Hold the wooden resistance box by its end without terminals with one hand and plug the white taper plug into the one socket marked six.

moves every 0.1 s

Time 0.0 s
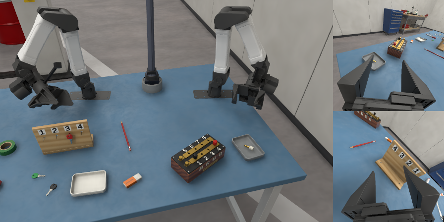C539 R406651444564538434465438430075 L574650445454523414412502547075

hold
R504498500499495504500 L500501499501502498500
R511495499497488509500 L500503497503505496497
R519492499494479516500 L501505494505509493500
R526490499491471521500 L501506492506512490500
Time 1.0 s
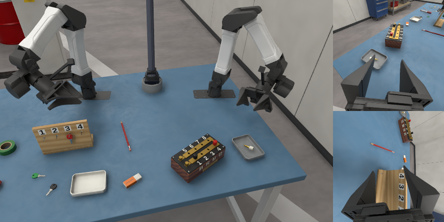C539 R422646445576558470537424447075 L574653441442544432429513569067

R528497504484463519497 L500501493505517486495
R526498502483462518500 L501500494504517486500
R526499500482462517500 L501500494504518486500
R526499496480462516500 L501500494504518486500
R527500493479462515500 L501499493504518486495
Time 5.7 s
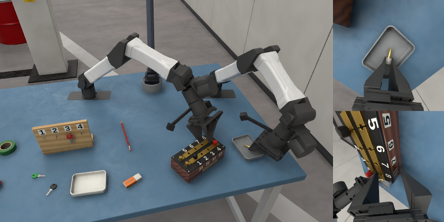C539 R538669413547581465446558561058 L580680414487597519566494575014

R488524507506500507500
R488525507
R488525507505500507495
hold
hold
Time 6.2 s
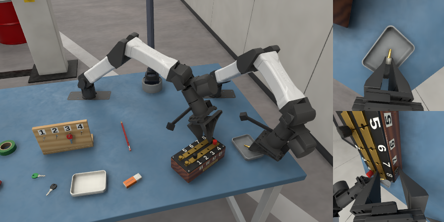C539 R538668412548580465447559561050 L580680414487597519566494575014

L499495500500500500500
L499486500499501500500
R488527506 L495480500498506502500
L493477500497512504500
L489479500495519508500
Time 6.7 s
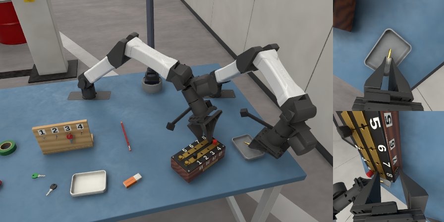C539 R538668412548580465447559561050 L579675414486597519570496571014

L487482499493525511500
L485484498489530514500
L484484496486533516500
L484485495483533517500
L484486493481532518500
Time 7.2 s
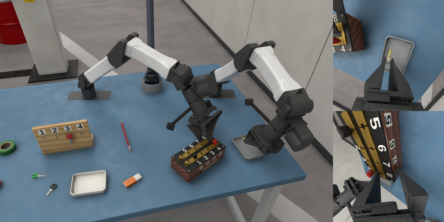C539 R538668412548580465447559561050 L573670413473596513591521535014

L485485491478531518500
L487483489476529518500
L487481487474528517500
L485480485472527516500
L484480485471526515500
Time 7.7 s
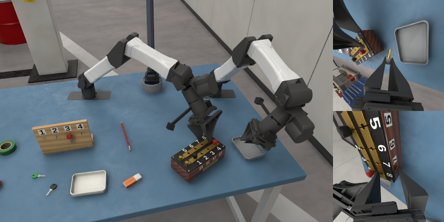C539 R538668412548580465447559561050 L568663409451587496586547483014

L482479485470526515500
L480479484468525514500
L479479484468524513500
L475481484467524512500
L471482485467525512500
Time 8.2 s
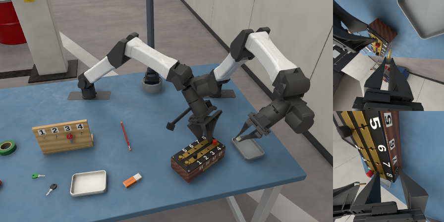C539 R538668412548580465447559561050 L560656403433572483564545437014

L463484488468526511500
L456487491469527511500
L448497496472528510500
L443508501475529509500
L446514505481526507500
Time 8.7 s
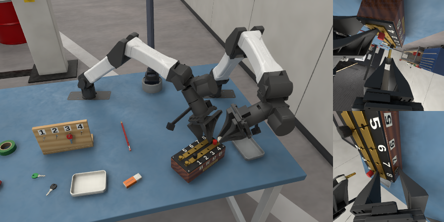C539 R538668412548580465447559561050 L540653398415551488522513403014

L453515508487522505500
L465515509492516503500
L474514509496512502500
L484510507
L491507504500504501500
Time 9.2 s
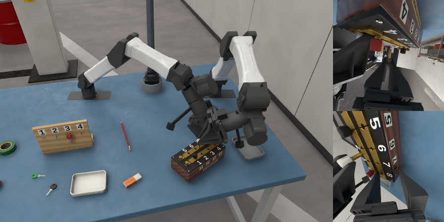C539 R538668412548580465447559561050 L526657401411546502498500400014

hold
hold
hold
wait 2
L497502503502501502500
L495503505503501504500
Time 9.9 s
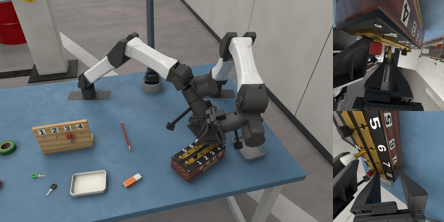C539 R538668412548580465447559561050 L525658402411546503497501400014

L496502503503501505500
L499500500502500504500
L500499499501500503500
L501499499
hold
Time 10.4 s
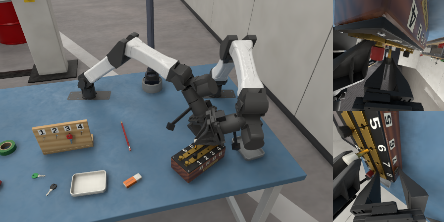C539 R538668412548580465447559561050 L525659403409541505496503400014

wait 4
L501500500
L501501501
L501503502
L501505502
L501505501
L501504500
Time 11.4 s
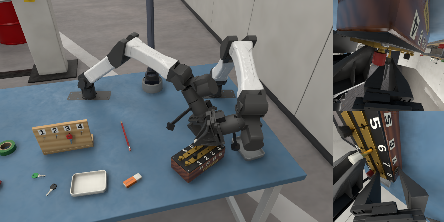C539 R538668412548580465447559561050 L525660403409541505496504400014

L501504499
L502506500500500500500
L503509500500500499500
L504512500
L504515500501500498500
